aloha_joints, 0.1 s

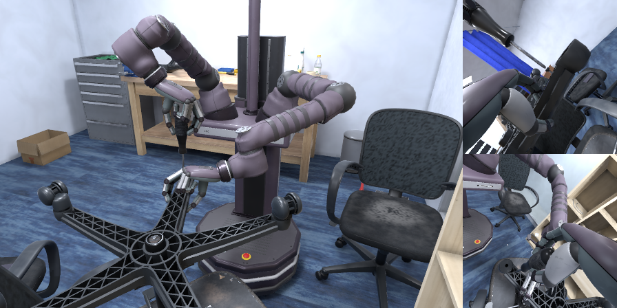R joints -7 51 25 52 -1 86 -86, 644 -13 1077, 0 0 -100, -40 91 0, 27, tips 13 19 139, 24 61 141, 6 63 141, -9 37 57, -23 36 52. L joints 38 72 60 89 -4 13 -101, 723 2 884, 46 -45 -77, -19 80 -57, 44, tips 15 -9 140, 24 -67 142, 7 -70 141, -9 -36 58, -23 -36 52. Torso joints 541. Camera 1365 404 1370, -86 -32 -41, -34 94 0
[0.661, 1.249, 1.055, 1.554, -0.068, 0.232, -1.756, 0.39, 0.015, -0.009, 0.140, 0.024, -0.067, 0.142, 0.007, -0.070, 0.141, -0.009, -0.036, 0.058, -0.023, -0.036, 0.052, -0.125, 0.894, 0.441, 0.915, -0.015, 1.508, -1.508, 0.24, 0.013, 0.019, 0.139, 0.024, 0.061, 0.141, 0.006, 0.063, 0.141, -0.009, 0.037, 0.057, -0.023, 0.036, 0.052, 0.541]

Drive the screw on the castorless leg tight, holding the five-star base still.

[0.657, 1.245, 1.051, 1.554, -0.069, 0.232, -1.756, 0.26, 0.015, -0.041, 0.133, 0.022, -0.050, 0.137, 0.006, -0.053, 0.135, -0.009, -0.037, 0.058, -0.023, -0.036, 0.052, -0.123, 0.897, 0.440, 0.916, -0.016, 1.504, -1.510, 0.11, 0.016, 0.044, 0.132, 0.022, 0.049, 0.136, 0.006, 0.050, 0.135, -0.009, 0.037, 0.057, -0.023, 0.036, 0.052, 0.541]
